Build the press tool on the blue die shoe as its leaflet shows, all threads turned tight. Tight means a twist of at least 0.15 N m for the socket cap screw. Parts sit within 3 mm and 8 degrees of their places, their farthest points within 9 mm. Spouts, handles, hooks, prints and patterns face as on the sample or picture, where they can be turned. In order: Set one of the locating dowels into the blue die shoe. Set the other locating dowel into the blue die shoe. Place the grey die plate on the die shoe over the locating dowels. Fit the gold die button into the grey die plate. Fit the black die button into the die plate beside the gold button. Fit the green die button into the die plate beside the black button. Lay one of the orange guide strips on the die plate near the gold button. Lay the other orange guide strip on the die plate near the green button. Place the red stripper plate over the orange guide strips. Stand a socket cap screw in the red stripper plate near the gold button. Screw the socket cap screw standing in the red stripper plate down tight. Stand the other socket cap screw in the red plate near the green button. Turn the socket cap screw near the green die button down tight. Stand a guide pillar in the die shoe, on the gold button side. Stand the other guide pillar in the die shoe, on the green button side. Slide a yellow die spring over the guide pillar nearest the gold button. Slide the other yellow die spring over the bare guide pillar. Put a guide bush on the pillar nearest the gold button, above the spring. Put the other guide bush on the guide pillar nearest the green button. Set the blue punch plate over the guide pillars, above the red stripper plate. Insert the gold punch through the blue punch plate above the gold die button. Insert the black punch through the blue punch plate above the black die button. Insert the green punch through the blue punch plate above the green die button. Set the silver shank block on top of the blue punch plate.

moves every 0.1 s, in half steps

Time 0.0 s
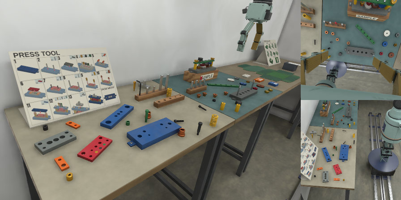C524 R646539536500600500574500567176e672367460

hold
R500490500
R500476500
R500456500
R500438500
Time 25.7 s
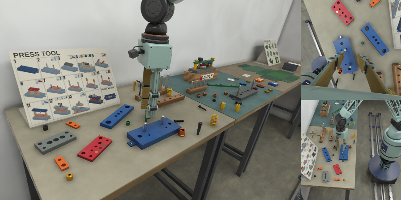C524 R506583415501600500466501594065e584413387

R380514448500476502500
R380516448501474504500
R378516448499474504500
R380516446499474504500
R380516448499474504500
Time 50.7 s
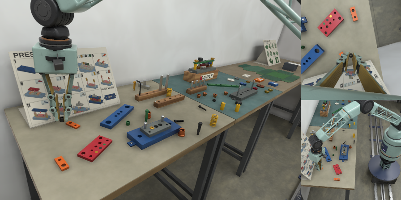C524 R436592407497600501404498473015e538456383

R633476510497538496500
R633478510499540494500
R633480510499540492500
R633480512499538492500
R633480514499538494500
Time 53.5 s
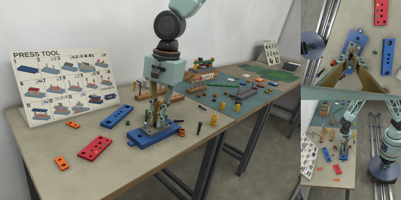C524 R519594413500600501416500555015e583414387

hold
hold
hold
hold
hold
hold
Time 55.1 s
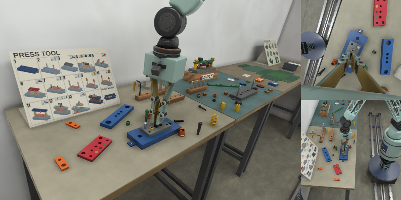C524 R519592413500600501416500555007e585413387

R500500500
R500508500
R498516498
R498520498
R500520500
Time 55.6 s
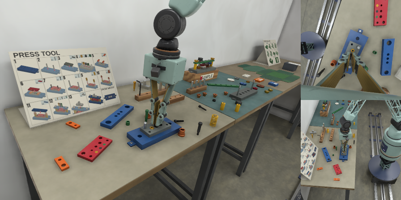C524 R519593413500600501416500555007e584413387

R500526500
R500530500
R500534498
R500536498
R500536498
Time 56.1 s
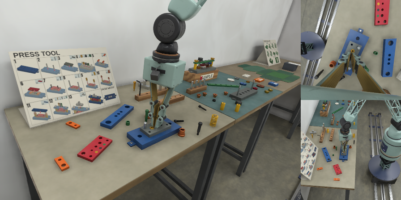C524 R519596413500600501416499555007e582415388

R500540500
R500542498
R500538498
R500522498500500498500
R500504498
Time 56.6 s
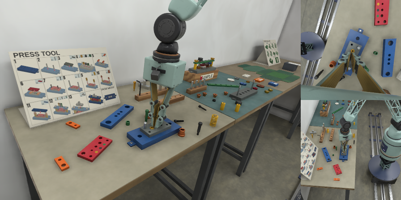C524 R519596413499600500416499555007e582415388

R500502498
R500502498
hold
hold
R500484500500500500526
R498464500500502500500
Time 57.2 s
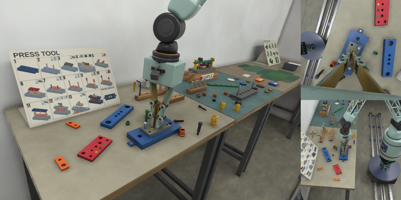C524 R519595413500600500416500555008e583414388

R483438508500516500500
R460434518500532500500
R435464529498550498500
R420504535498564500500
R411538541500570500500
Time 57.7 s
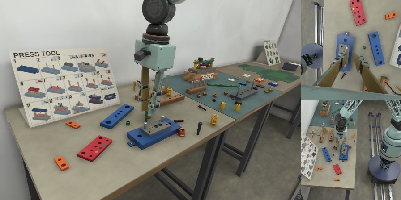C524 R507585419500600500439500579033e583414388

R414548536502568500500
R427552530502556502500
R445550524503542504500
R470538514503524506500
R487530506501510504500
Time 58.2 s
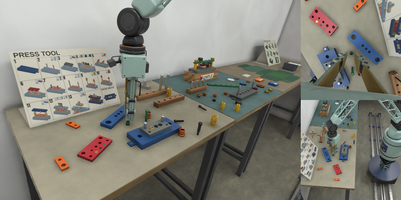C524 R491596425502600500479501598033e567428394

R498516500
R500506500
hold
hold
R500510500
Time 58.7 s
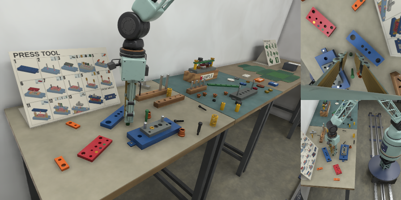C524 R491598426500600500480500598033e567428395

R500520500
R500524502
R500518500
R500508500
hold
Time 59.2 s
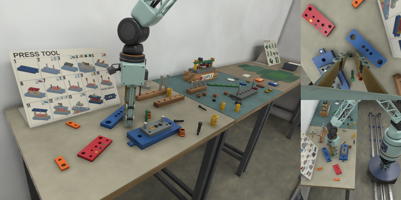C524 R491603426500600500480500598033e564431396

hold
R500500500500500500475
hold
hold
hold
hold
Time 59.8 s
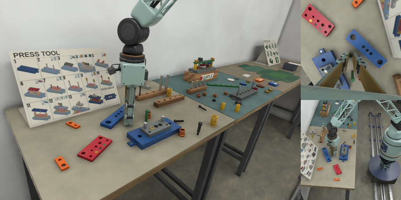C524 R491603426500600500480500598016e564431396

hold
hold
hold
hold
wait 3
R504482499500498500500
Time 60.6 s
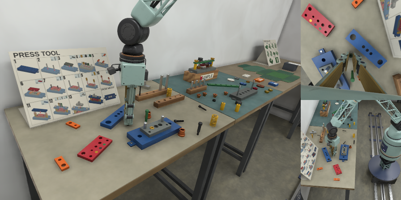C524 R491603426500600500480500598015e564431396

R514462496500494500500
R547448488500478500500
R580450479500462500500
R609454471500452500500
R617462468500448498500
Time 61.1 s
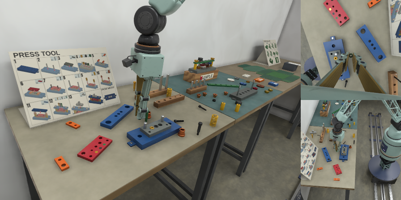C524 R506591422498600501457498590015e579418391

R605484471499452496500
R582502479499462494500
R547518488497478494500
R518522496
R502518500
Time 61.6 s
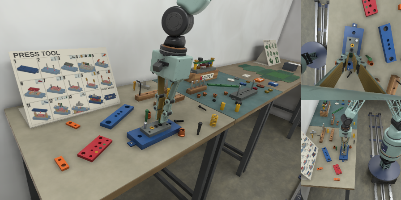C524 R523591417498600500434498575015e588411389

hold
R500500500
hold
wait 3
R500502500
R500506500502500498500
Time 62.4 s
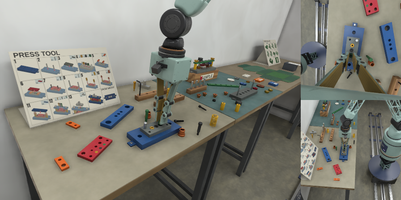C524 R523593417499600500434500575015e587412389

R500510500
R498512500
R500508500
R500506500
hold
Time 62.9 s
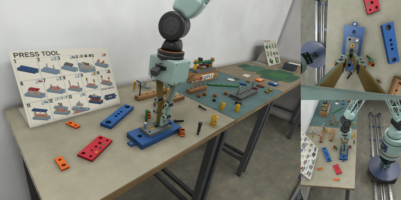C524 R523594417500600501434499575015e585413389

hold
R500504500500500500514
hold
hold
hold
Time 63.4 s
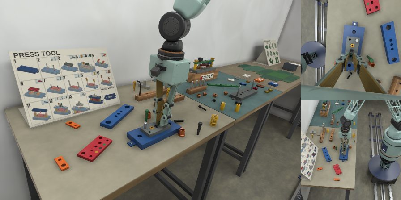C524 R523595417500600501434500575025e585413390

hold
hold
R500494500
R500482500
R500478500
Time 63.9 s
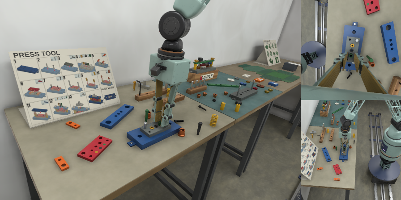C524 R523593417500600501434500575029e586412389

hold
hold
hold
hold
R500500500500500500479
hold
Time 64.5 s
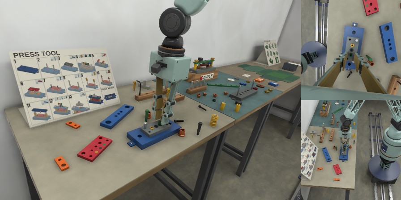C524 R523592417500600501434500575029e587412389

hold
hold
hold
hold
R500506500
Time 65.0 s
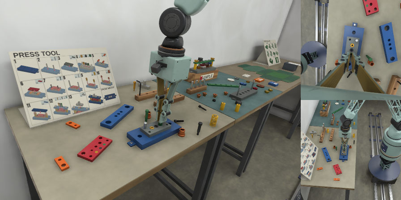C524 R523592417500600501434500575007e587412389

R500514500
R498522500
R500524500
R500530500
R500534500
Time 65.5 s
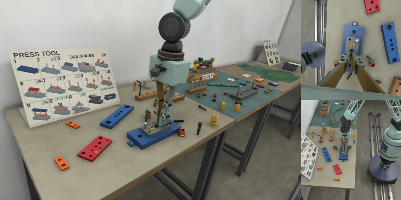C524 R523595417500600501434499575006e585413390

R500534500
R498502500
hold
hold
hold
hold
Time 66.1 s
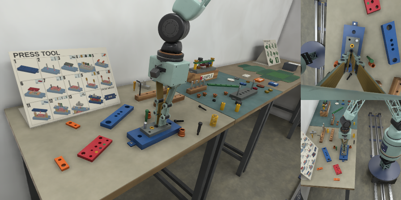C524 R523596417500600501434500575007e584414390

R495484497500500500540
R484468488500500500540
R453464466500500500540
R422478444500498500540
R399492429500498498540
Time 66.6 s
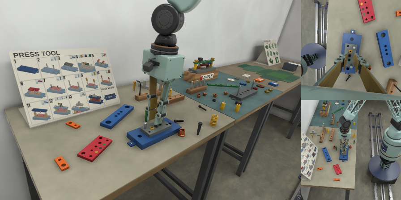C524 R514590411500600501433499575032e584413385

R395500424500498500540
R390506422
R392510420
R392510422
R392510422497498505500
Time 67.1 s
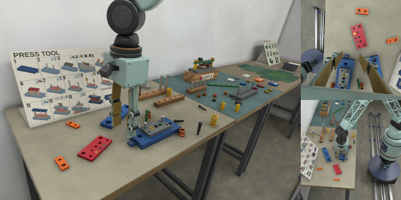C524 R490590393502600502433500574072e567423373

R390510422
R393510424497498505500
R393514424
R395518426499498504500
R406526432
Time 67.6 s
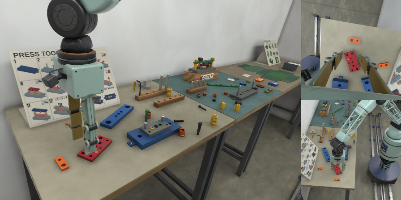C524 R459593372502600501432501573072e551436363

R422532444
R453534468
R480530487
R498516498
R500504500
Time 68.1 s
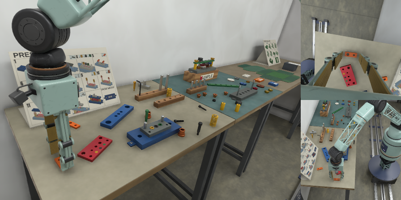C524 R448600364501600501431500573072e543446359

hold
hold
hold
hold
hold
R498500498
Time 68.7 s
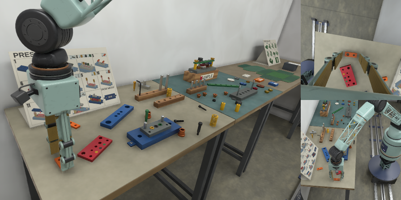C524 R449600364500600500431500573072e543445359

hold
hold
hold
R500508500
R500516500
R500518500
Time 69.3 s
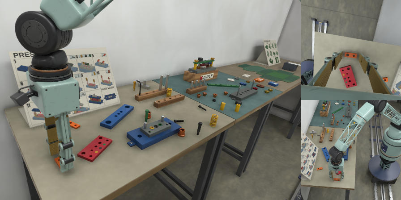C524 R448602364500600500431500573072e542446359

R502514500
R502508500
hold
hold
R500500500500500500472
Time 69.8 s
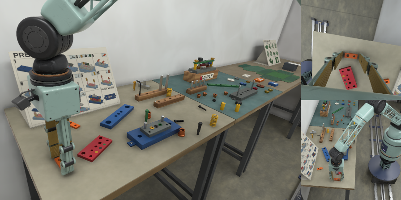C524 R449604364500600500431500573072e542447359

hold
hold
hold
hold
hold
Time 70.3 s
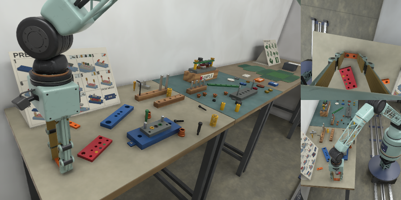C524 R449604364500600500431500573055e542447359

hold
hold
hold
hold
R502482502500502500500
R507464505498508500500
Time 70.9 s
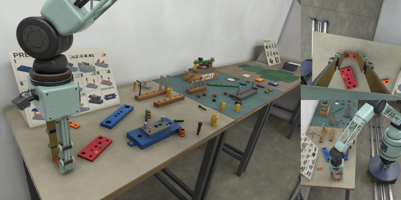C524 R449603364500600501432500573054e542446359

R522454515498530500500
R536460525500554500500
R547470532500570498500
R549476534500572498500
R551484535500572498500
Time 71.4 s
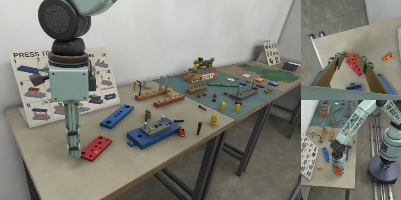C524 R458594370499600500472500596054e551436363

R551484533500574498500
R551486533500574498500
R549486536499572496500
R551488535499572496500
R551488533500574498500
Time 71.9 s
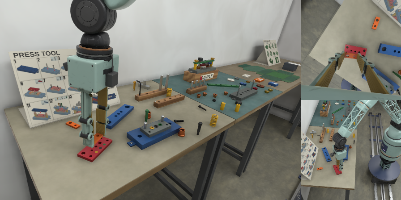C524 R471590379499600499538501592054e560428368

R551488533500574498500
R549486534500574498500
R549488534499572496500
R551488533500574498500
R551488533500574498500
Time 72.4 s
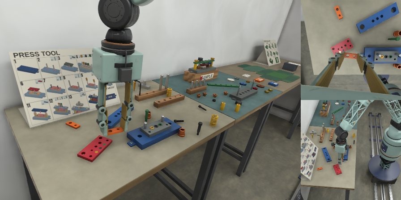C524 R484587388499600499588502548054e569421372

R549488534500572498500
R549488536499572496500
R551488533499574496500
R551488533500574498500
R549490534500572498500
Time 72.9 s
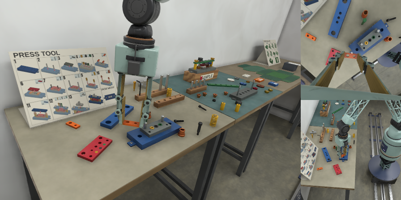C524 R497584397498600499599502483054e579415377

R549494536500572498500
R549498534499572496500
R547506530499566496500
R538514525500556498500
R524520515502534498500
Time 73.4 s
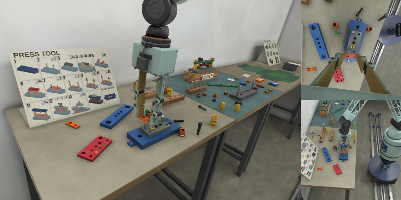C524 R509585405498600498571500429054e585411381

R511520507502514498500
R500514500
R500506500
R500500500
hold
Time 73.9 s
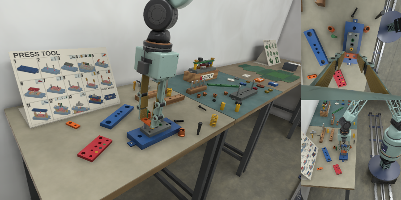C524 R511587406499600499566500425054e583413382

hold
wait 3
R498502500498502502500
hold
R500504500
R500506498
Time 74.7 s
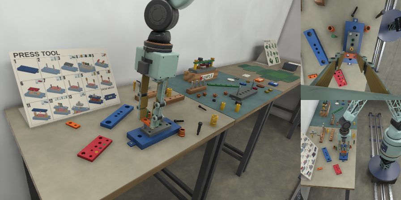C524 R510588406498600498566500425054e583413383

R500512498
R500520500
R500526500
R498528500
R500522500
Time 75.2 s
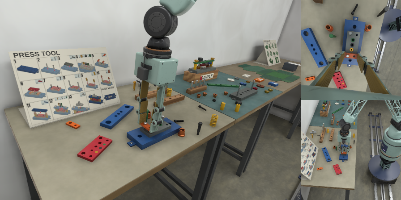C524 R510593406499600498566500425054e580415384

R500520500
R500520500
R500520500
R500528500
R500534500
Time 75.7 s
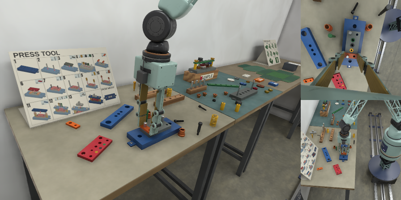C524 R510595406499600499566500425054e578416384

R500538500
hold
R500536500
R500520500
R500504500
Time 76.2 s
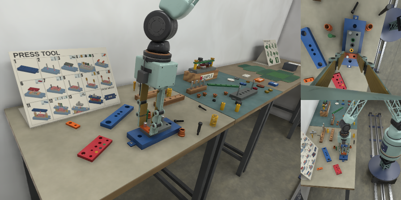C524 R510595406498600498566500425054e579416384

R500500500
hold
hold
R500500500500500500513
hold
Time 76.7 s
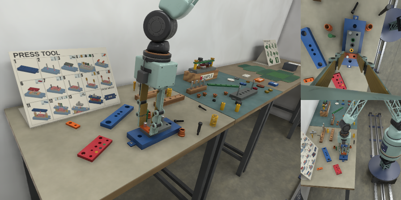C524 R510595406499600498566500425054e579416384

hold
hold
hold
hold
R498484500
R498468500
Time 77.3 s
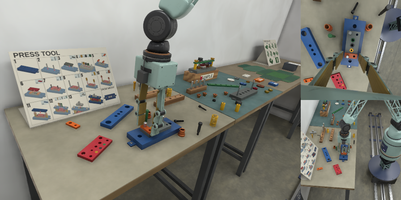C524 R510594406499600498566500425068e579416384

R494450501500498500500
R482450502500496500500
R445464508502492500500
R407486513502486498504
R381506514500484498500
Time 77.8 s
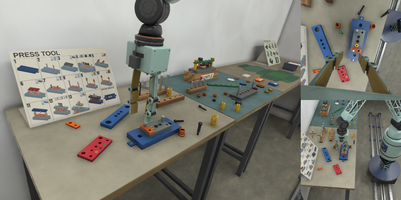C524 R503584407498600499569501428068e580415382

R377514517500482500500
R377520517502482502500
R375526517502482502500
R377526515503482504500
R377526517501482504500
